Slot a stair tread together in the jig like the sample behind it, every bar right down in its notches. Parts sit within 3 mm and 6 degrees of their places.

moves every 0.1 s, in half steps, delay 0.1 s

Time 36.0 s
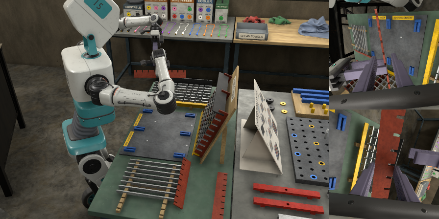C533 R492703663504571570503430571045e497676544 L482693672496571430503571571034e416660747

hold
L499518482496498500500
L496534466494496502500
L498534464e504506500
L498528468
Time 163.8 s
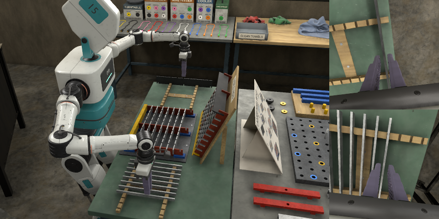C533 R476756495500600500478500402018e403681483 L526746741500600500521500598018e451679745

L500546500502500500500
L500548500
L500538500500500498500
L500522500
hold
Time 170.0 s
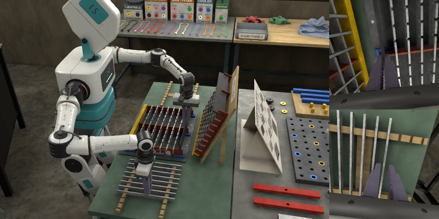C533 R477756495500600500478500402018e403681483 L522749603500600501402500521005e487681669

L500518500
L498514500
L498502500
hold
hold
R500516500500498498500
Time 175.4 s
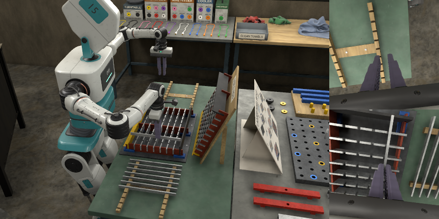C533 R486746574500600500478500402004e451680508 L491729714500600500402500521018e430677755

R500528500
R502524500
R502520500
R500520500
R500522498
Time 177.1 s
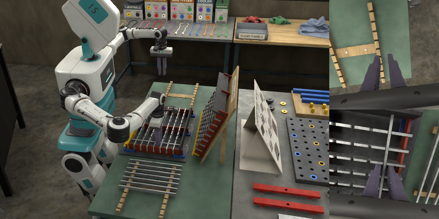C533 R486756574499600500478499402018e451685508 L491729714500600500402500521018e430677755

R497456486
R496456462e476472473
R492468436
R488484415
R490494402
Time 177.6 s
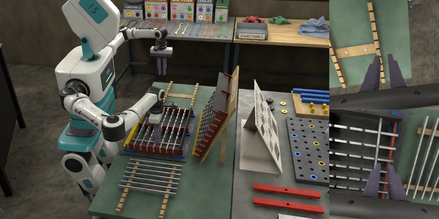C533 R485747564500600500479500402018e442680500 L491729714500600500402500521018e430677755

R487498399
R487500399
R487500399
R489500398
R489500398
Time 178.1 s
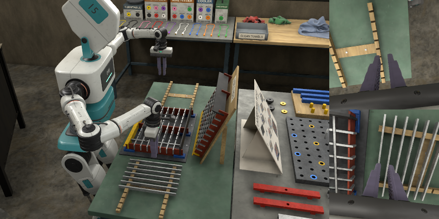C533 R482746539500600500479500402018e426680490 L491729714500600500402500521018e430677755

R487502399
R487504399
R490514404
R490528414
R492538436500500498500
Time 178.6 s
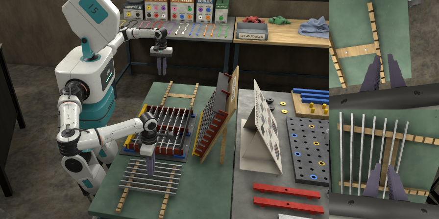C533 R479748509500600500479500402018e407681484 L491729714500600500402500521018e430677755

R496540466
R499530488
R500514498
hold
hold
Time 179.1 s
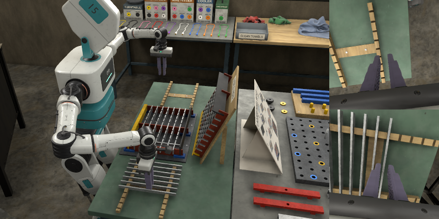C533 R478756502500600500479500402018e405682484 L491729714500600500402500521018e430677755

R502516500
R502534500498500500500e510502501
R500538500e510500501
R500530500
R500516500
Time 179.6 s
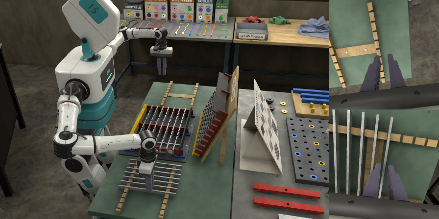C533 R478762502500600499479499402018e407682484 L491730714500600500402500521018e430677755

R500506500
hold
R500500500500500500483
hold
hold
hold
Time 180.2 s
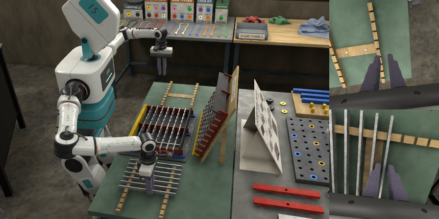C533 R478764502500600499479499402017e407682484 L491729714500600500402500521018e430677755

hold
hold
R500496500
R500476500
R500452502
R500434506
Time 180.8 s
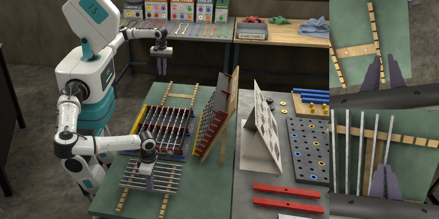C533 R478760502500600499479499402004e406682484 L491729714500600500402500521018e430677755

R501424516
R505426542
R508438568
R512464587
R512486599
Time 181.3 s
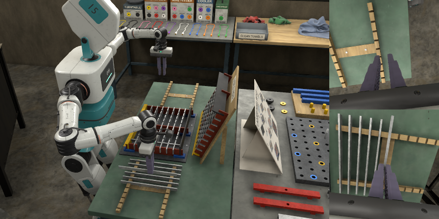C533 R480742516500600499478499402004e412679485 L491729714500600500402500521018e430677755

R513496603e559496518
R513498603502500500500e564492522 Le498498500
R513500603e568496528
R513502603e570496534
R513500603e575498541
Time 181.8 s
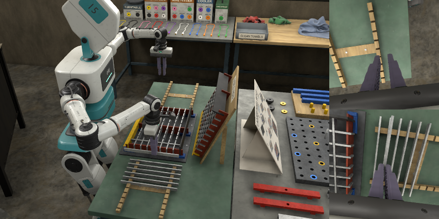C533 R483742544500600499478499402004e430677492 L491729714500600500402500521018e430678755

R513498603e575500547
R513500603e574498553
R515500601
R512502597
R512506589
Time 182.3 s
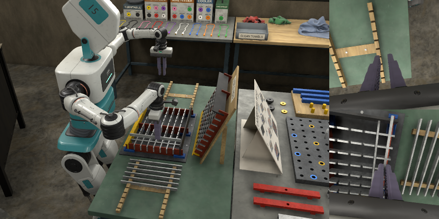C533 R487742573500600499478499402004e450677507 L491729714500600500402500521018e430678755

R508514568
R505516542
R503510518
R500504504
hold
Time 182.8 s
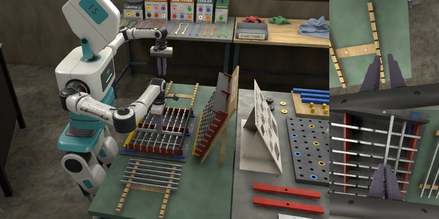C533 R488745583500600500478500402004e457679515 L491729714500600500402500521018e430678755

hold
R500504500
R498510500
R500518500
R502526498
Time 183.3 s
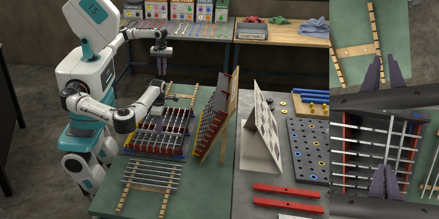C533 R488747583500600500478500402004e456679515 L491729714500600500402500521018e430678755

R502526500
R500524500
R500522500
R500518500
R500520498
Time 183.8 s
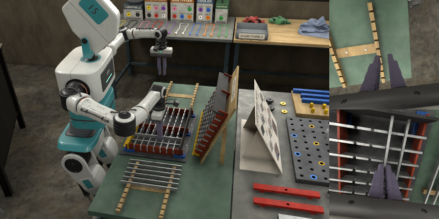C533 R488753583500600500479500402005e456683515 L491729714500600500402500521018e430678755

R500520498
R500512498
hold
hold
R500506498498500500513
hold
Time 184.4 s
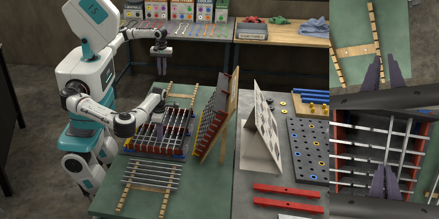C533 R488756583500600500479500402004e456685515 L491729714500600500402500521018e430678755

hold
hold
R500496500
R500476502
R500458496
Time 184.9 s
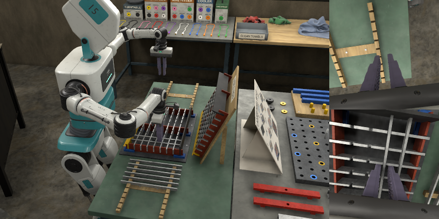C533 R488756583500600499479499402018e457684515 L491729714500600500402500521018e430678755

R496454474
R493458446
R491474420
R488490405
R487498397e430492436
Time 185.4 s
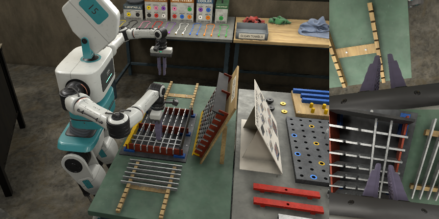C533 R487746569501600499479499402018e446680503 L491729714500600500402500521018e430678755

R487500397
R489500398
R487500399
R487500397
R487500397500500500500
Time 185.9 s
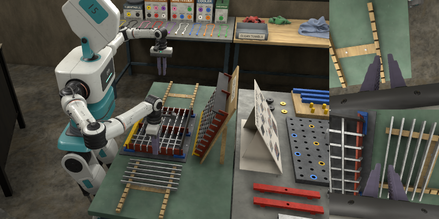C533 R484746544500600500479500402018e429679492 L491729714500600500402500521018e430677755

R489502396
R489506398
R488522409
R491536422
R495540450
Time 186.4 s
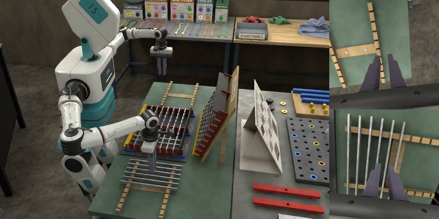C533 R480749514500600500479500402018e410681484 L491729714500600500402500521018e430677755

R496536476
R499524492
hold
R500500502
hold
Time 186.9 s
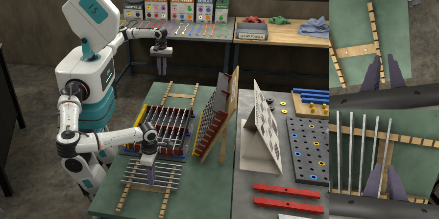C533 R480756509500600500479500402018e409682484 L491729714500600500402500521018e430677755

hold
hold
R500518500
R500536502502500502500
R500540502e508502501
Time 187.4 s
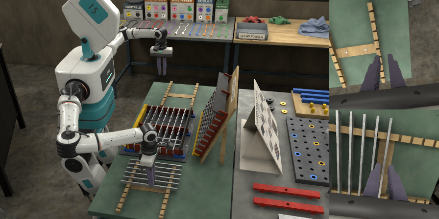C533 R480760509500600500479500402018e409683484 L491729714500600500402500521018e430677755

R502530500
R502516500
R500506500
hold
R500500500500500500483
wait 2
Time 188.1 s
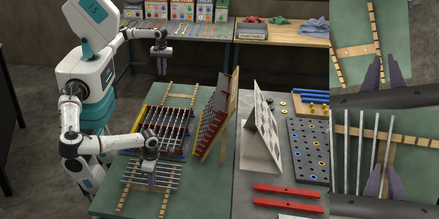C533 R480764509499600501479500402018e410683485 L491729714500600500402500521018e430677755

hold
hold
hold
R500496500
R500476500
R500452500
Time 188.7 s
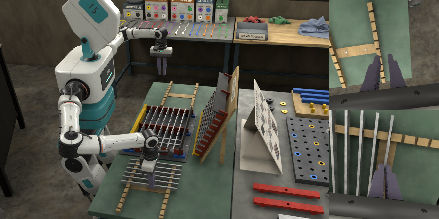C533 R480762509500600501479500402004e410682485 L491729714500600500402500521018e430677755

R500432506
R501422516
R505426542
R509438570500500500500
R512462589
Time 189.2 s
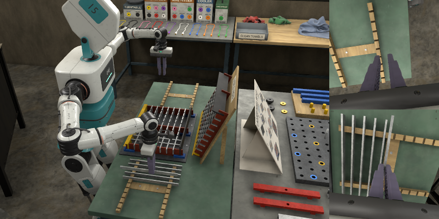C533 R481745516500600500479500402004e411679485 L491729714500600500402500521018e430677755

R513486601e561490520 Le500502500
R515498605500500500500
R515500605
R513500605
R513500605
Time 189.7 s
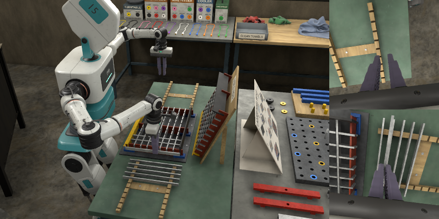C533 R484742544500600500479500402004e428678491 L491729714500600500402500521018e430678755

R513498605
R513498605
R513500603e568492560
R515500603
R514502599
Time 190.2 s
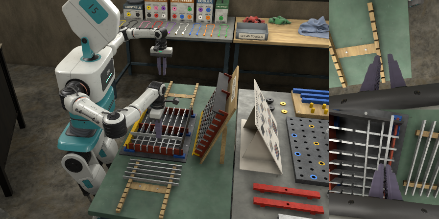C533 R488742575500600500478500402004e452677510 L491729714500600500402500521018e430677755

R512508591
R508514568
R505516544
R503510520
hold
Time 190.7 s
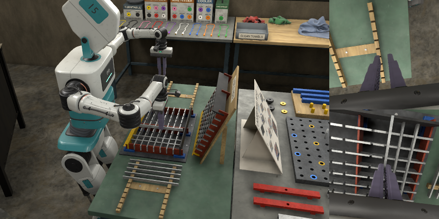C533 R490745592500600500479500402004e461678522 L491729714500600500402500521018e430677755

hold
R498504500
R498512502
R500520500
R502526500
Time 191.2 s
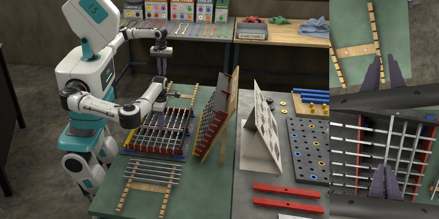C533 R490747592500600500479500402004e461679522 L491729714500600500402500521018e430677755

R504526498
R502524500
R500520500
R500518500
R500520500
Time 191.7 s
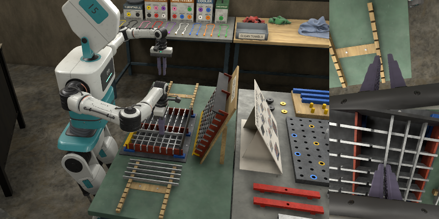C533 R490753592500600500479500402005e461683523 L491729714500600500402500521018e430677755

R500522500
R500514500
hold
hold
R500504500500500500513
hold
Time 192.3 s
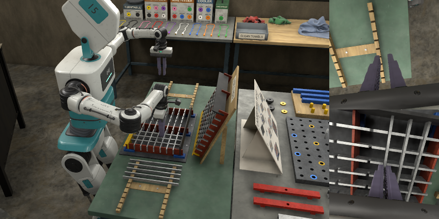C533 R490757592500600500479500402004e461684523 L491729714500600500402500521018e430677755

hold
hold
R500496500
R500476500
R500456496
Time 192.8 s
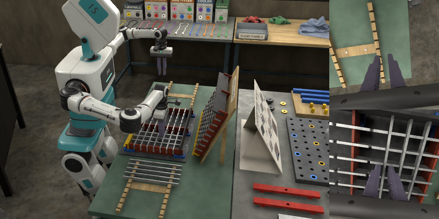C533 R490756592500600500479500402018e461685523 L491729714500600500402500521018e430677755

R496452472
R492460442
R489474417
R488490401
R487498397
